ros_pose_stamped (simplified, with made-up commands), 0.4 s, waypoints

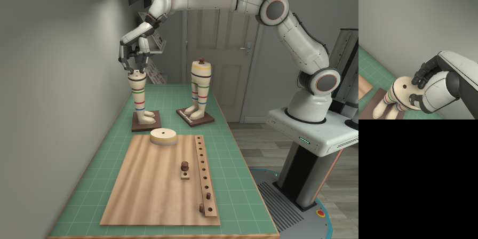R 763 -364 278, 2 0 -100, 97 -23 2, 24, tips 21 44 177, 34 89 178, 9 89 177, -14 57 94, -30 56 85. Base. Camera 910 464 492, -34 -80 -50, -92 39 1
pose: {position: {x: 0.7634, y: -0.3641, z: 0.2781}, orientation: {x: 0.784, y: 0.620, z: 0.006, w: 0.007}}
gripper: {position: 0.0238}
thumb: {thumb_x: 0.0214, thumb_y: 0.0437, thumb_z: 0.1765}
index: {index_x: 0.0338, index_y: 0.0890, index_z: 0.1779}
middle: {middle_x: 0.0090, middle_y: 0.0886, middle_z: 0.1775}
ring: {ring_x: -0.0139, ring_y: 0.0569, ring_z: 0.0941}
little: {little_x: -0.0305, little_y: 0.0557, little_z: 0.0851}
base: {forward: 0.0000, left: 0.0000, turn_left: 0.000}

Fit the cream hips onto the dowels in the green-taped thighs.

pose: {position: {x: 0.7606, y: -0.3630, z: 0.2540}, orientation: {x: 0.784, y: 0.620, z: 0.003, w: 0.001}}
gripper: {position: 0.0247}
thumb: {thumb_x: 0.0208, thumb_y: 0.0434, thumb_z: 0.1769}
index: {index_x: 0.0336, index_y: 0.0893, index_z: 0.1787}
middle: {middle_x: 0.0091, middle_y: 0.0905, middle_z: 0.1786}
ring: {ring_x: -0.0140, ring_y: 0.0569, ring_z: 0.0941}
little: {little_x: -0.0302, little_y: 0.0557, little_z: 0.0852}
base: {forward: 0.0000, left: 0.0001, turn_left: 0.000}
